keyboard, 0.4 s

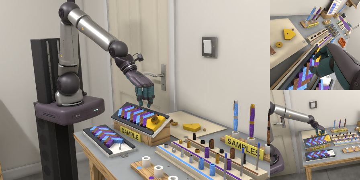R 26 300 1089, 0 100 0, 76 0 -64, 11, tips 15 29 124, 16 65 125, 6 44 74, -10 40 66, -21 39 60. Base. Camera 1295, -1 22 98, 100 4 0

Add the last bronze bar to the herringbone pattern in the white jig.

> d47 f39 w58 e10
